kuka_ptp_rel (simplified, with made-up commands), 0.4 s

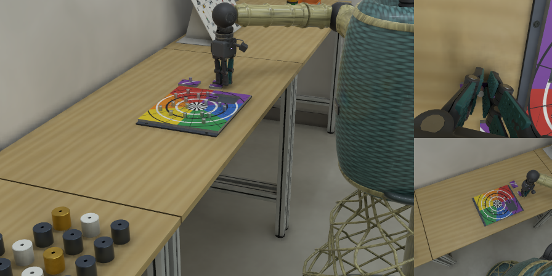R joints 147 98 37 123 -93 -96 -117, 507 -542 28, 1 1 -100, 56 83 1, 11. Torso joints 532. Base. Camera 485 1478 747, 4 -90 -43, -100 -4 -1

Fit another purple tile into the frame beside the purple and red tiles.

PTP_REL {A1 1.53, A2 -1.79, A3 2.66, A4 0.24, A5 3.91, A6 -3.09, A7 2.03}
GRIP(7.1)
